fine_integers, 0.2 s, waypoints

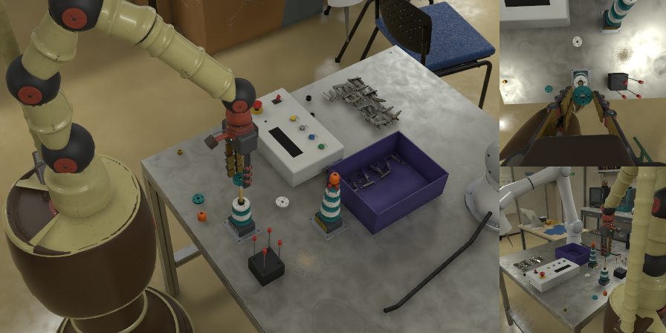R 434 -132 242, 0 -1 -100, 18 -98 1, 42. Base. Camera 39 -1154 1498, 25 62 -74, 92 -39 -1
43437,-13202,24218,31166,2860,-65,4239,0,0,0

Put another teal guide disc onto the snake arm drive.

43565,-12479,24036,31256,2927,-69,3774,11,70,2
